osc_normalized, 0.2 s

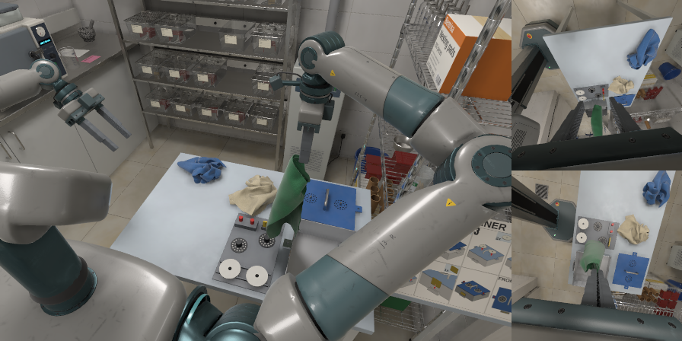R 525 -261 447, 0 -1 -100, 100 2 0, 2. L 549 321 356, 1 -66 -75, 100 1 0, 60. Base. Camera -52 -285 912, 71 19 -68, 27 -96 2

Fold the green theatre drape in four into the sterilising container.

[0.007, 0.182, -0.007, 0.000, 0.003, -0.005, 0.95, -0.011, 0.010, 0.013, -0.011, 0.001, -0.002, 0.06, 0.000, 0.000, 0.000]
